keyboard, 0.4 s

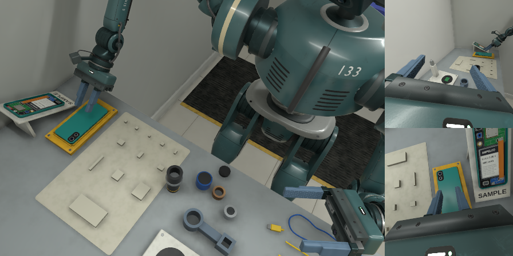R -252 698 563, -36 74 -57, -84 0 54, 31. L 245 497 175, -100 7 4, 7 36 93, 110. Base. Camera 773, 9 81 58, 99 -11 0

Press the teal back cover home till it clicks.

R> d13 r35 w22 z49
